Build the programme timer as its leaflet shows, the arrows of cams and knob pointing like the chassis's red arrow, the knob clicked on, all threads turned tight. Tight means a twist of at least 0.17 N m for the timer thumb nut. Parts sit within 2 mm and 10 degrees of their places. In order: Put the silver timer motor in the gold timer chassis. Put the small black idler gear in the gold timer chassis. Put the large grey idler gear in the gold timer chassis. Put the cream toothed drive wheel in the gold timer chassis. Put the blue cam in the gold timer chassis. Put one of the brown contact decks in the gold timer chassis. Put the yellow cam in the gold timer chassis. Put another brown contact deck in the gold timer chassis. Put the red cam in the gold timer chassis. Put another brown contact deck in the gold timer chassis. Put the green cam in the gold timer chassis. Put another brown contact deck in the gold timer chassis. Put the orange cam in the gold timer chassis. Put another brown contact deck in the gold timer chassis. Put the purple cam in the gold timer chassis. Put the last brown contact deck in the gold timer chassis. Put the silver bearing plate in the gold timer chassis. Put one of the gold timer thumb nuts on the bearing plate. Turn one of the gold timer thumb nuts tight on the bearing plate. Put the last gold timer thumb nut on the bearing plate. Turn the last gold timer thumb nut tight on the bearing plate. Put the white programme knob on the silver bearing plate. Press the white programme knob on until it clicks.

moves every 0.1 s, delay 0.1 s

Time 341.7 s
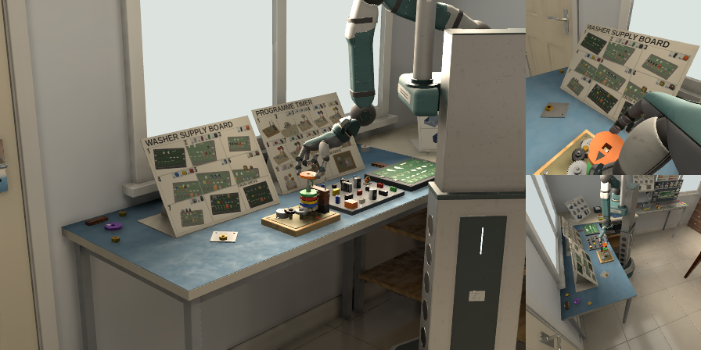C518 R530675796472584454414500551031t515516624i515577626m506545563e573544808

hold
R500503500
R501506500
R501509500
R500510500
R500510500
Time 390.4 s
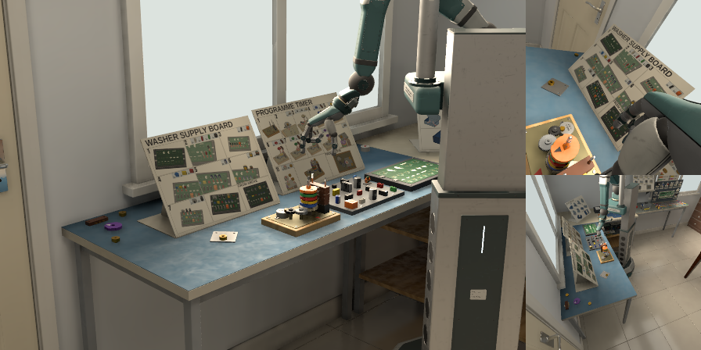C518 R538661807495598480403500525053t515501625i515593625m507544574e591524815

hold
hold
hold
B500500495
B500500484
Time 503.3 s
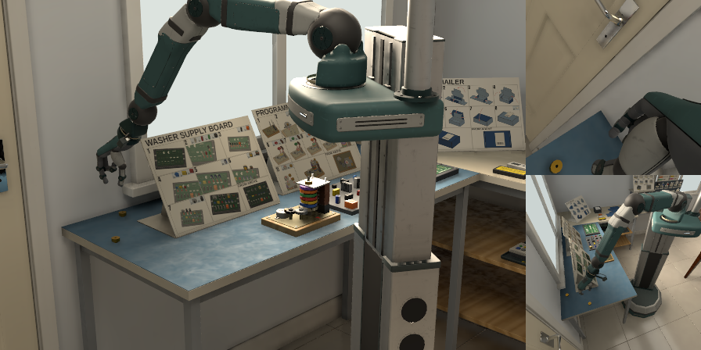C518 R393671759503600505413500549022t515521624i515573625m506544574e464551715

R500524500e500523500
R500518500e500519500
R500518500e500518500
R500517500e500517500
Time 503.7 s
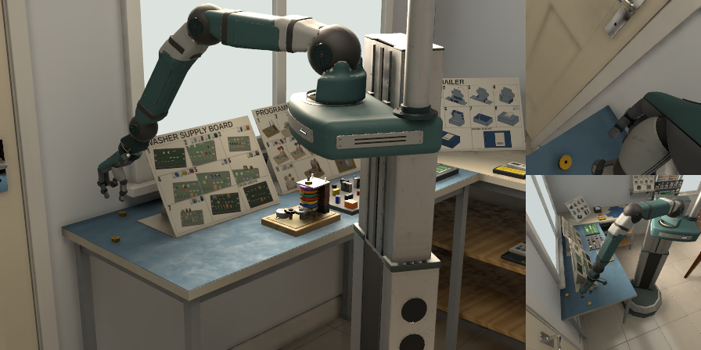C518 R393679759503600505413500549022t515521624i515573625m506544574e464558715

R500516500e500516500
R500515500e500515500
R500515500e500516500
R500516500e501516500
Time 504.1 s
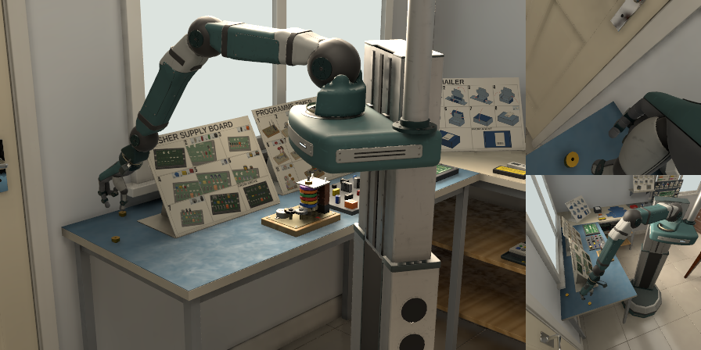C518 R393686759503600505413500549022t515521624i515573625m506544574e464565715

R500513500e501513499
R500506500
hold
hold
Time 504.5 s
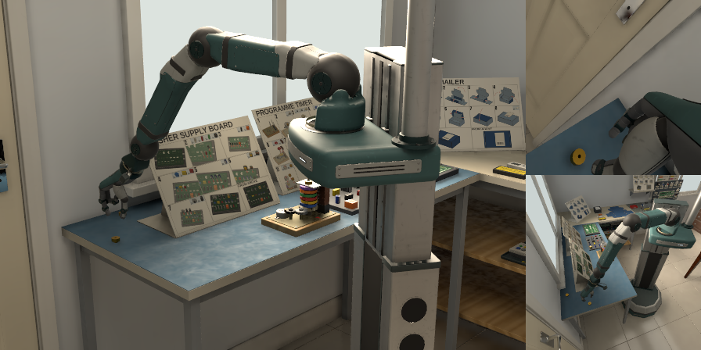C518 R393691759503600505413500549022t515521624i515573625m506544574e465570715

hold
hold
R500511499i500499500
R499523499t500501500
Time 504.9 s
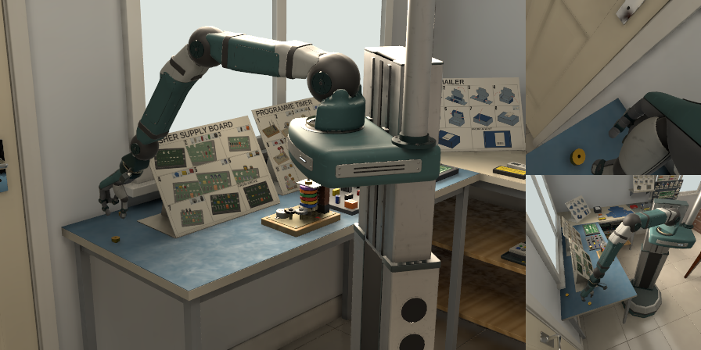C518 R393692759503600505413500549022t515521624i515573625m506544574e464570715

R499532498
R498533498500499500500
R499530498
R499523499
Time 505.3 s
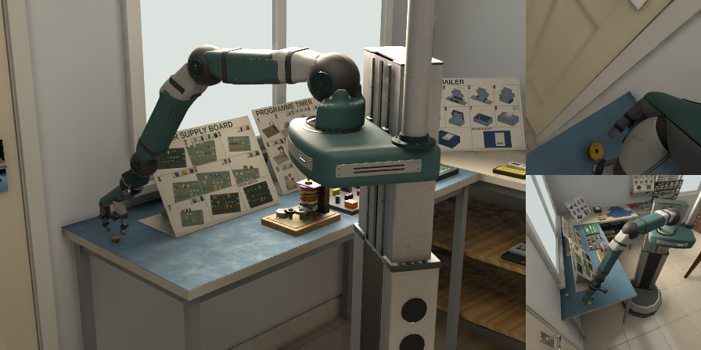C518 R392705758503600505413500548021t515522624i515572625m506544574e464581715

R499513500
hold
hold
hold
Rt500504500i500495500
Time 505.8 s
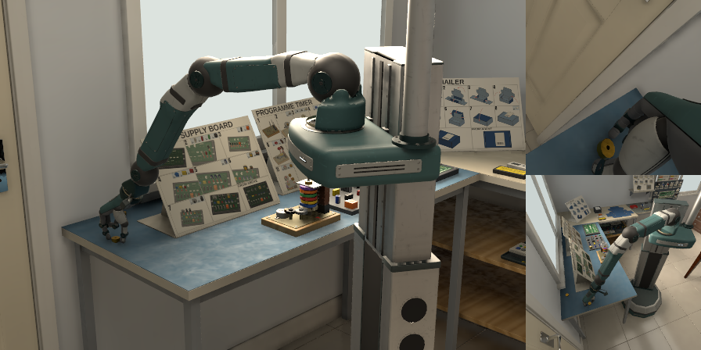C518 R392709758503600505413500548021t515522624i515572625m506544574e464588715

hold
Ri500494500
Rt500503500i500494500
Rt500503500i500494500
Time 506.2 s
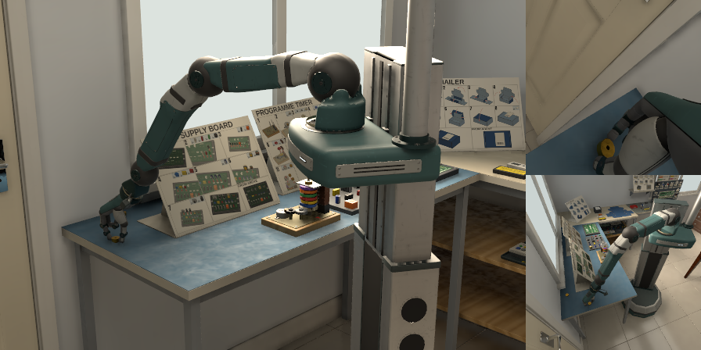C518 R392709758503600505413500548015t515526624i515567626m506544574e464588715

Ri500494500
Rt500501500i501493499
Rt500502500i501495499
Rt500507498i501493497m500500497
